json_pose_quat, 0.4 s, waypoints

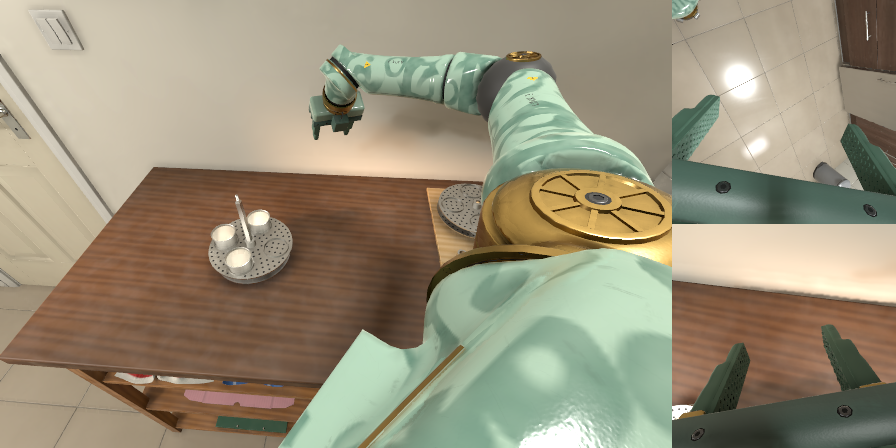R 516 -622 217, 41 -33 -85, -61 -79 1, 66. L 350 208 328, -19 48 -86, 4 88 48, 110. Base. Head -53 46. Camera 88 -65 611, 42 -56 -72, -80 -60 0
{"right": {"position": [0.516, -0.622, 0.217], "rotation": [0.093, 0.911, -0.308, 0.257], "gripper": 0.066}, "left": {"position": [0.350, 0.208, 0.328], "rotation": [0.098, 0.004, -0.964, -0.248], "gripper": 0.110}, "base": [0.000, 0.000, 0.000], "head": [-0.933, 0.798]}

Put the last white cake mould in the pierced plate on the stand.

{"right": {"position": [0.516, -0.679, 0.160], "rotation": [0.119, 0.888, -0.325, 0.302]}, "left": {"position": [0.349, 0.208, 0.328], "rotation": [0.093, 0.005, -0.965, -0.244]}}
